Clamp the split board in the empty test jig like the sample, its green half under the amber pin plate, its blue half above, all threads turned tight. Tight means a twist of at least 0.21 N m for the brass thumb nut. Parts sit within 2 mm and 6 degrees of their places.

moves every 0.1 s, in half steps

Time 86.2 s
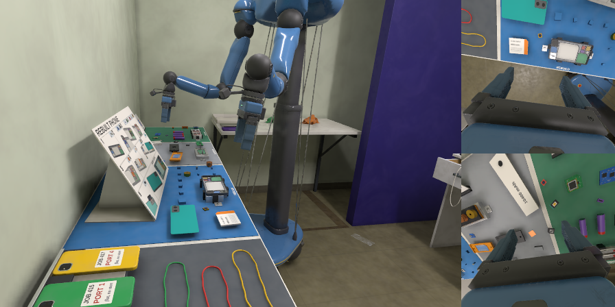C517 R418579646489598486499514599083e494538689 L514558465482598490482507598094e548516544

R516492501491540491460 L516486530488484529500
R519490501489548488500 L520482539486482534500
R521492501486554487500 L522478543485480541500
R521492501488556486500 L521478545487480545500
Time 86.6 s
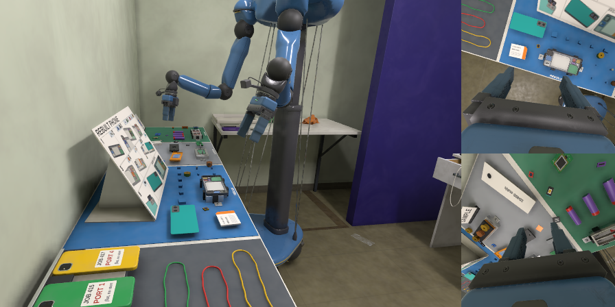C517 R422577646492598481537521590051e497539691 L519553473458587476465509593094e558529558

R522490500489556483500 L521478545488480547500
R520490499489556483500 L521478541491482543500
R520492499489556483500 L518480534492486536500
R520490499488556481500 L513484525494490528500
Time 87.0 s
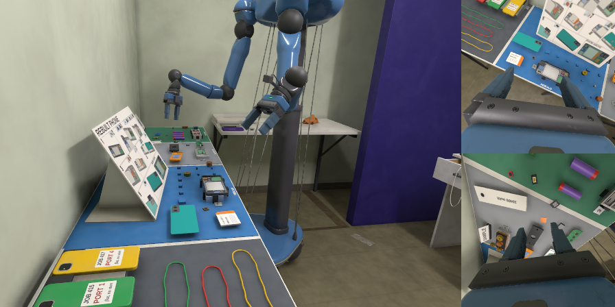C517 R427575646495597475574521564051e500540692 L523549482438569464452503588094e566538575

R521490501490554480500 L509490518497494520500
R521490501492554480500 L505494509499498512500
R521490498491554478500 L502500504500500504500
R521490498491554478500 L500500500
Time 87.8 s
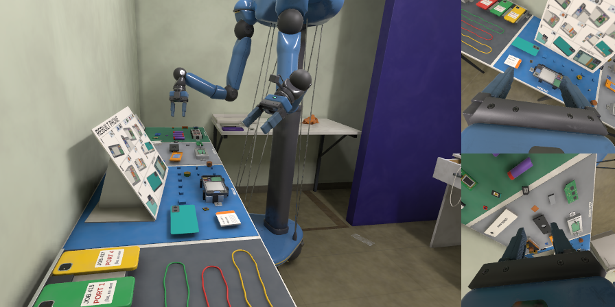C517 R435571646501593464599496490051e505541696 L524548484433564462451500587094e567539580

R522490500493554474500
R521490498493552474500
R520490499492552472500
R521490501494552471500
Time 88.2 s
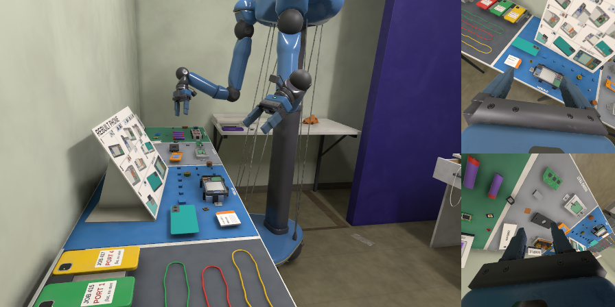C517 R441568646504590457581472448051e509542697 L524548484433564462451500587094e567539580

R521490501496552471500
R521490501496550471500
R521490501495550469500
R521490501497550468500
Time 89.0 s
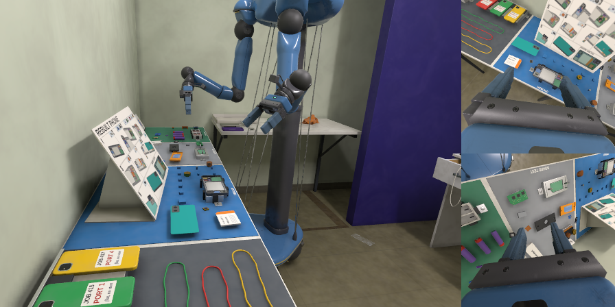C517 R450564646509584447503447415051e515543700 L524548484433564462451500587094e567539580

R520490499499548464500
R521490501499546464500
R521490501498546462500
R521488501498546462500
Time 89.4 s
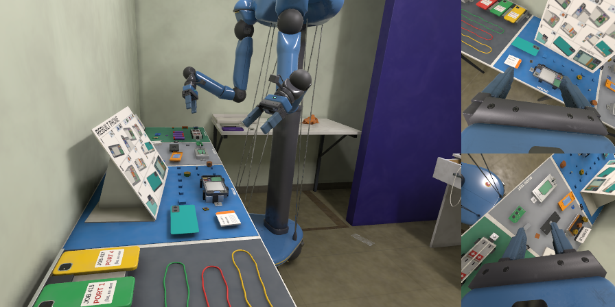C517 R454562645512581443464450421051e518543701 L524548484433564462451500587094e567539580

R521488501498546462500
R522490500500546462500
R522490500502544461500
R521490501502544461500
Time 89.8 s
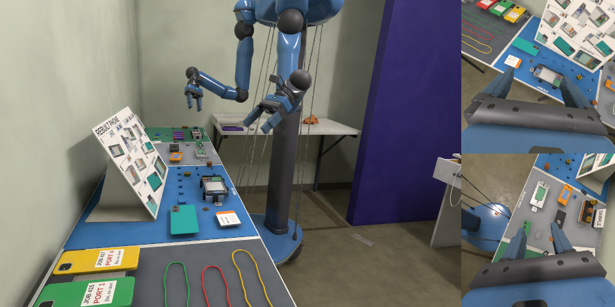C517 R459559645515577438423469444051e522543702 L524548484433564462451500587094e567539580

R521490501502544461500
R518490500500540462500
R516490501500534466500
R513492500502526474500
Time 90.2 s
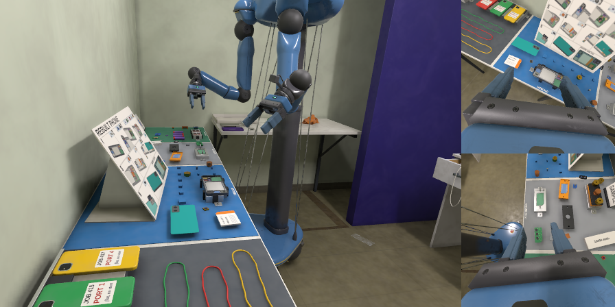C517 R463557645517573434405494469051e525543703 L524548484433564462451500587094e567539580

R509496500501518481500
R504498500499510489500
hold
hold
L500500500
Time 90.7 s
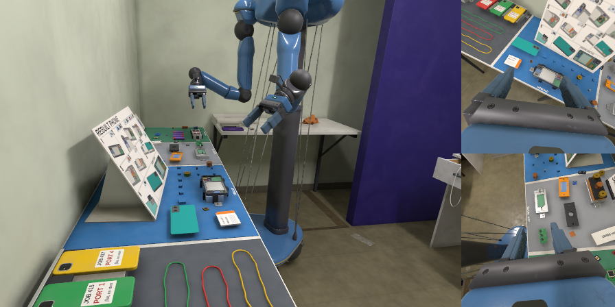C517 R464557645517572432403500475051e526543703 L524548484433564462451500587094e567539580

R500508500e498508501 L500508500e501508502
R500520500e498522501 L500520500e501522502
R503534501e500536500 L500534500e501536502
R500544500e500542500 L500544500e499542503
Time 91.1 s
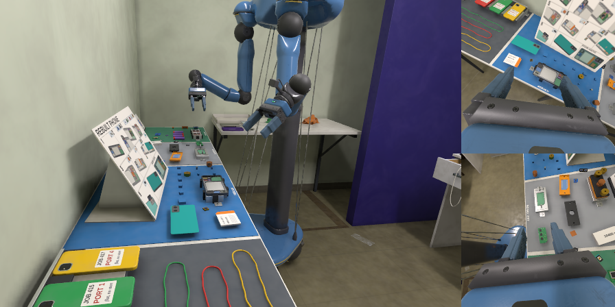C517 R464561645517572432403500475051e527547704 L524552484433564462451500587094e567544580

R500554500e503542501 L500554500e501544506
R500548500e500540500 L500548500e500542504
R500540500e500540500 L500540500e501540502
R500536500e497540499 L500536500e500540500
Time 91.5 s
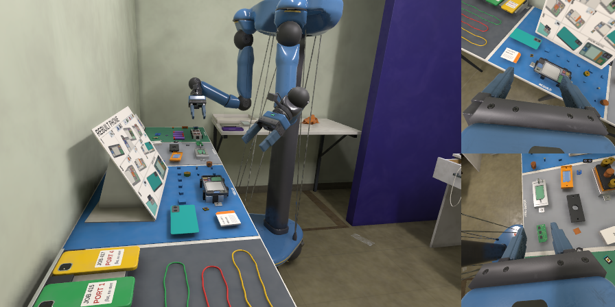C517 R464572645517572432403500475051e527556704 L524563484433564462451500587094e567553581

R500540500e500540500 L501540502e501542502
R500540500e498540501 L501540502e501542502
R500540500e498540501 L500540500e501540502
R500538500e497540499 L500538500e500540500
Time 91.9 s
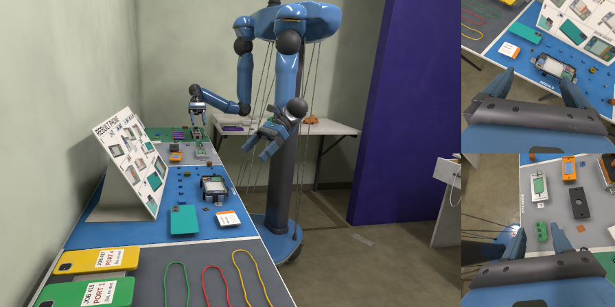C517 R464581645517572432403500475051e527565704 L524572484433564462451500587094e567562581

R500538500e497540499 L500538500e500540500
R501536502e497540499 L500536500e500540500
R501530502e495540498 L500528500e499540498
R500516500e495528498 L500516500e501528497
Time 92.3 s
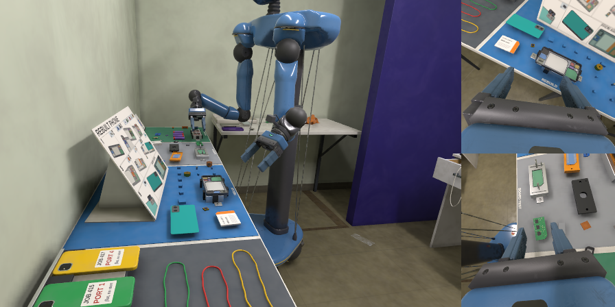C517 R464589645517572432403500475051e527574704 L524580484433564462451500587094e567571580

hold
hold
hold
hold
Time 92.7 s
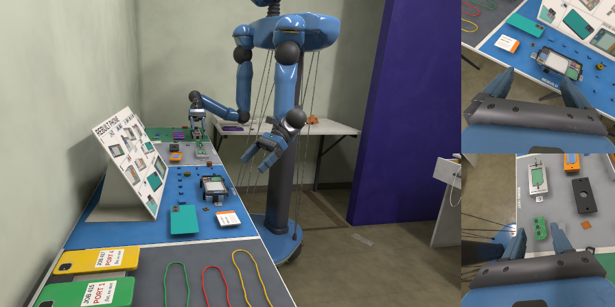C517 R464590645517572432403500475051e526576703 L524581484433564462451500587094e567572580

hold
R500510500
R501518502
R501518502502498499500
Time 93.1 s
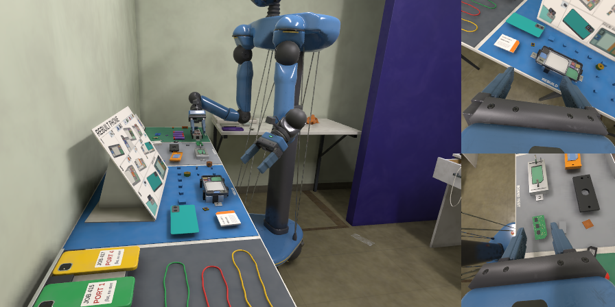C517 R464592646518572433403500475051e527576704 L524581484433564462451500587094e567572580

R500514500
hold
hold
hold
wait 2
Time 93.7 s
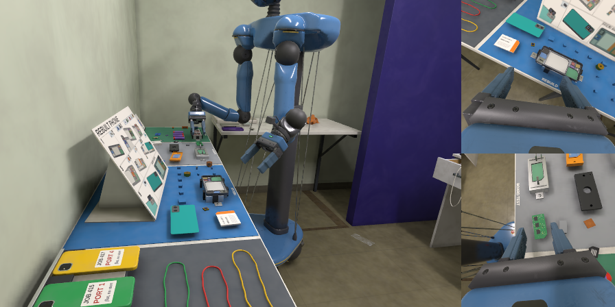C517 R464593645518572433403500474051e527576704 L524581484433564462451500587094e567572580

R503512489
R508524476
R509530470
R508530469499502503500
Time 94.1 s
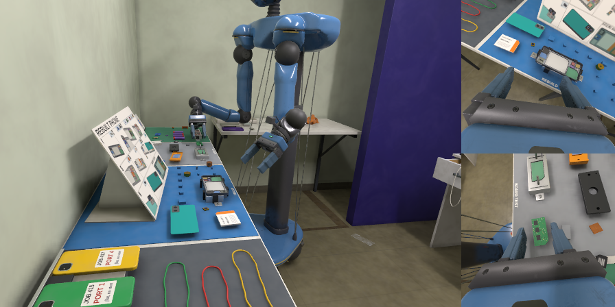C517 R466599640518572433403500474051e528576704 L524581484433564462451500587094e567572580

R506526477
R504520487
R503518492
R502516495
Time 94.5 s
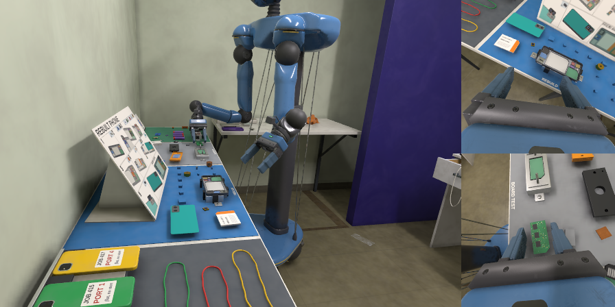C517 R466603637517572433403499475051e529575705 L524581484433564462451500587094e567572580

hold
R500502500
R501500502500500500479
hold
hold
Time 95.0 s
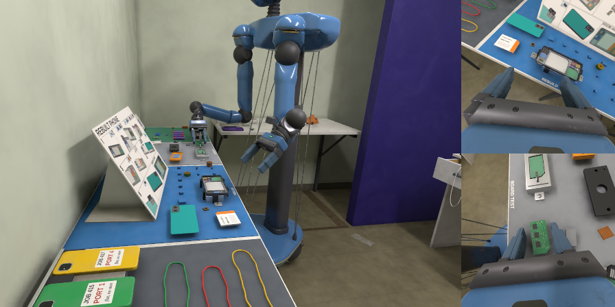C517 R467604637517572433403499475047e530575705 L524581484433564462451500587094e567572580

hold
hold
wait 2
R497500499500500500494
hold
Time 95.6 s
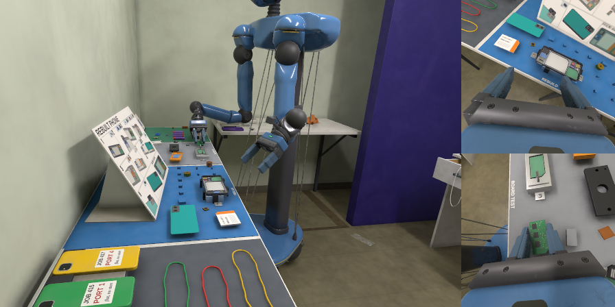C517 R467604637517572433403500475034e530575705 L524581484433564462451500587094e567572580

hold
R497484499500500500492
R497466495
R501456481
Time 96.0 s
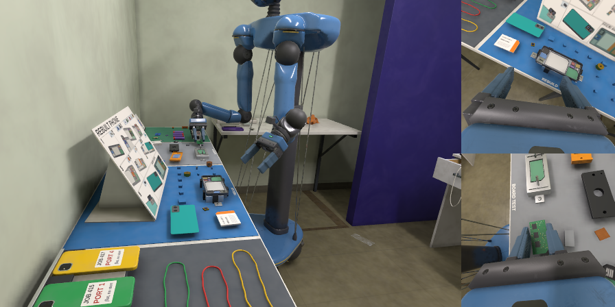C517 R466602637517572433403500475033e529576705 L524581484433564462451500587094e567572580

R507452462500502500500
R510458441498504501500
R512468424498504501500
R513482417500504500500
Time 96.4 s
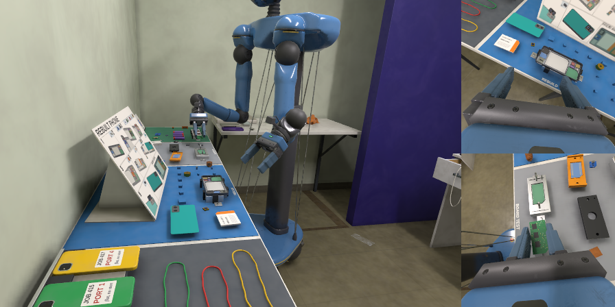C517 R468592624515572433403499477033e523576703 L524581484433564462451500587094e567572580

R513496417499506498500
R509506426
R507510440498504501500
R507508458
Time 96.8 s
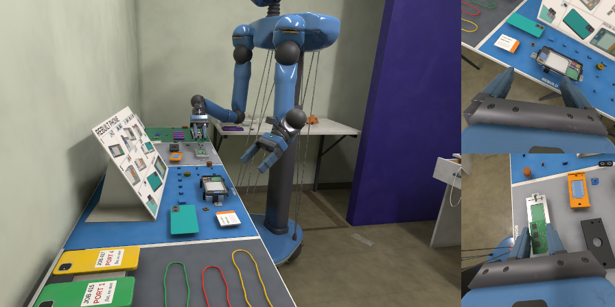C517 R470592608513572432402500480033e518576699 L524581484433564462451500587094e567572580

R504504473500502500500
R502502487
hold
hold
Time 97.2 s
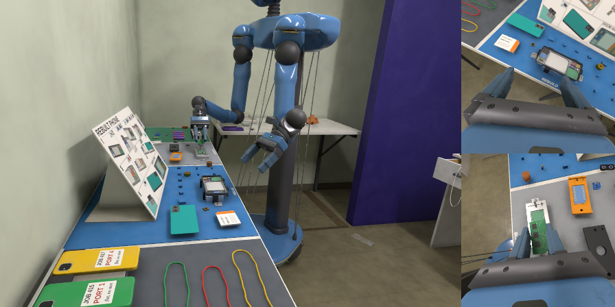C517 R471593604513572432402500481033e517576698 L524581484433564462451500587094e567572580

hold
hold
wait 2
R502500483
R507502465
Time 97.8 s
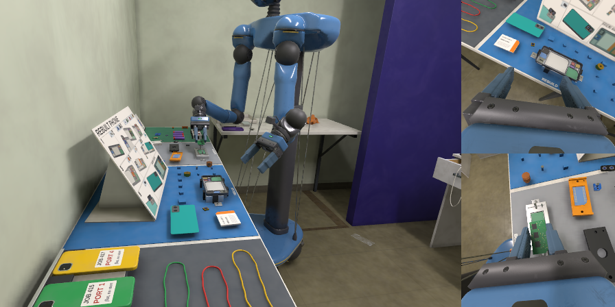C517 R471593601513572432402500481033e517576697 L524581484433564462451500587094e567572580

R510506454
R512510453
R506520468
R502530487
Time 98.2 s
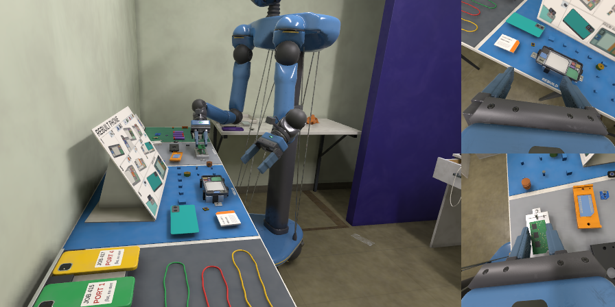C517 R473597593513572432402500481033e514575693 L524581483433564462451500587094e567572580

R502528499
R501518502
R500512500
R499510498500500500512
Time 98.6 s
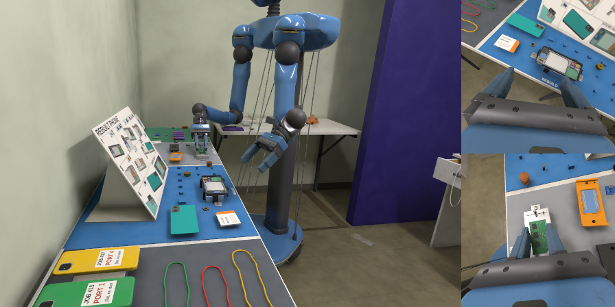C517 R473601593513572432402500481033e515575694 L524581484433564462451500587094e567572580

R500506500
hold
hold
hold
hold
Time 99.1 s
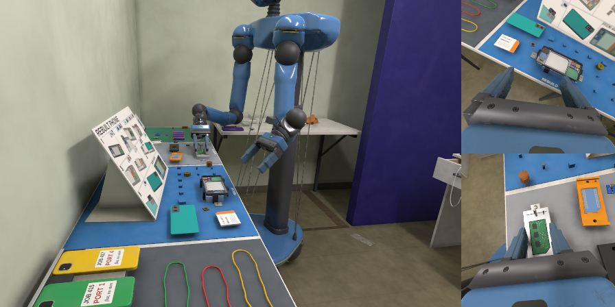C517 R473602593513572432402500481045e515575694 L524581484433564462451500587094e567572580

R499482503
R495462503498500501519
R474452493497504499500
R451456483495508498500
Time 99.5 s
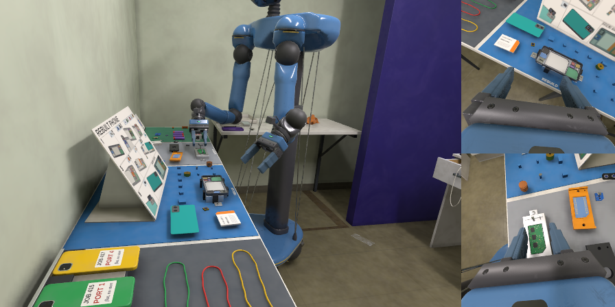C517 R469594592512571430401500483049e513575692 L524581484433564462451500587094e567572580

R426472471493510499500
R413490462492512497500
R414500461490512498500
R427506468491512500500
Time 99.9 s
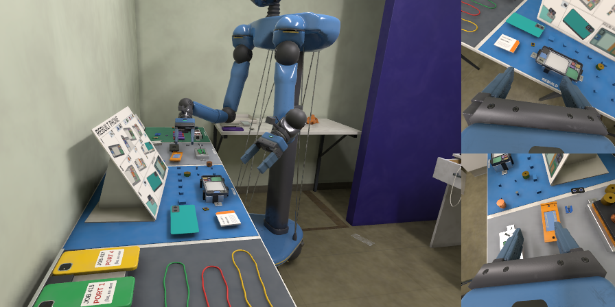C517 R451592585507566425400500491064e503572684 L524581484433564462451500587094e567572580

R450506478494508501500
R468506487496506500500
R486504494
R495500498
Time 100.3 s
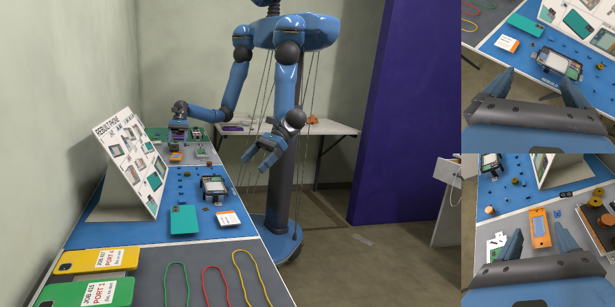C517 R445593582504564423400500495064e499571681 L524581484433564462451500587094e567572580

hold
hold
hold
R503512485
R503522471
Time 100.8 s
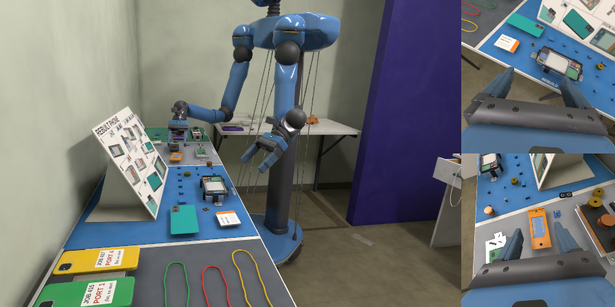C517 R445594581504564423400500495064e499570681 L524581484433564462451500587094e567572580

R502528465
R502530465
R502526474501498502500
R502520486
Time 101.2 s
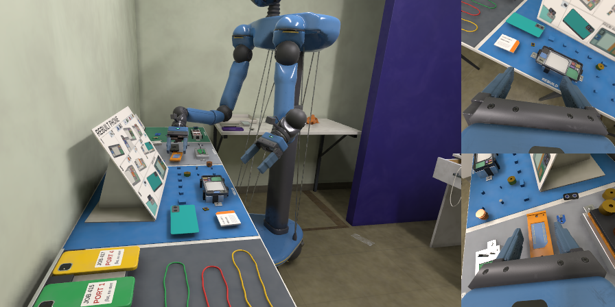C517 R445600574504564424400500494064e498569677 L524581484433564462451500587094e567572580

R502516490500500500500
R501514493
R500508496
hold
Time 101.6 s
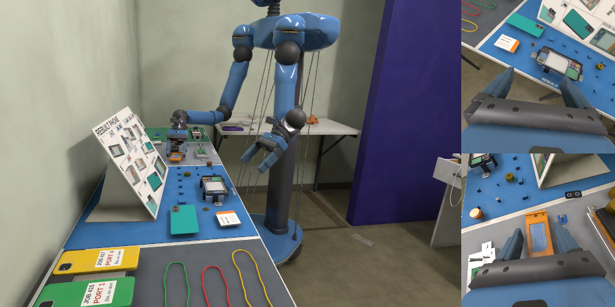C517 R445603572504564424400500494064e497568675 L524581484433564462451500587094e567572580

R501500502
R501500502500500500479
hold
hold
hold
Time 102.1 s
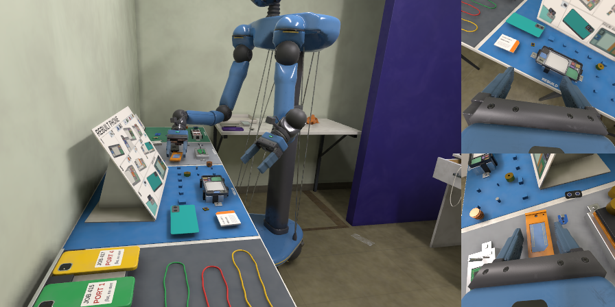C517 R445603572504564424400500494059e497568676 L524581484433564462451500587094e567572580

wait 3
R500500500500500500494
hold
hold
R501482502500500500490
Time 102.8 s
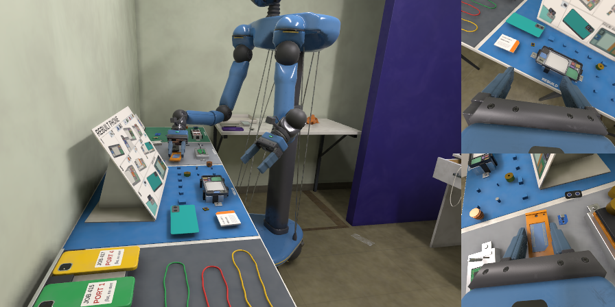C517 R445603572504564424400500494047e497568675 L524581484433564462451500587094e567572580

R504462507
R514450527500496500500
R526448550500492500500
R535460572500488500500
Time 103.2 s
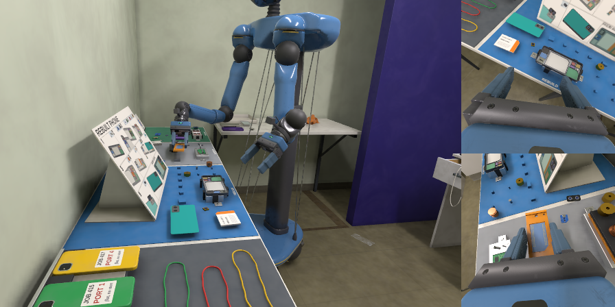C517 R449592580507564424400499491047e499570679 L524581484433564462451500587094e567572580

R540480585500486500500
R540496581499488498500
R536506569499490498500
R526510550500492500500
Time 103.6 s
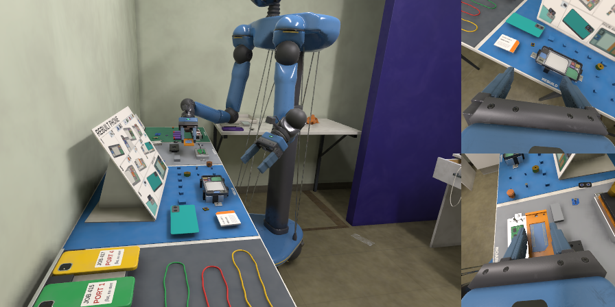C517 R458592596513564424402500482047e508574690 L524581484433564462451500587094e567572580

R517508532500494500500
R508504516
hold
hold
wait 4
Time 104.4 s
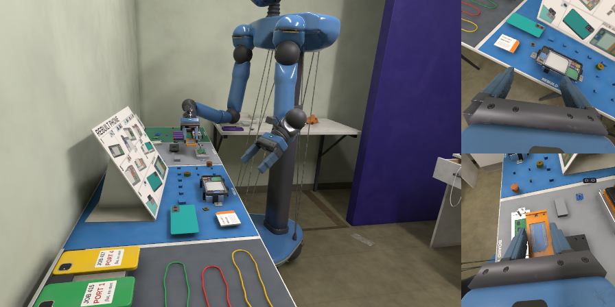C517 R459593599515564425402500481047e510575693 L524581484433564462451500587094e567572580

R515500494
R530502489
R543502482
R550500479
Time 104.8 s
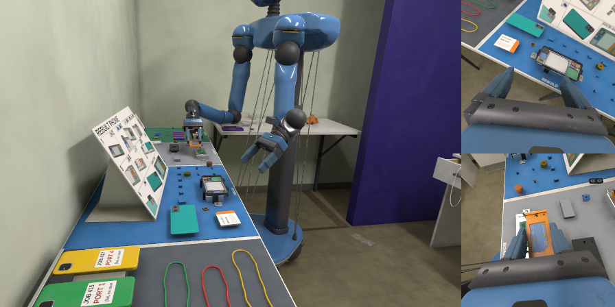C517 R465593596515564425402500481047e513575694 L524581484433564462451500587094e567572580

R546500480
R536502486
R520504492
R508510498
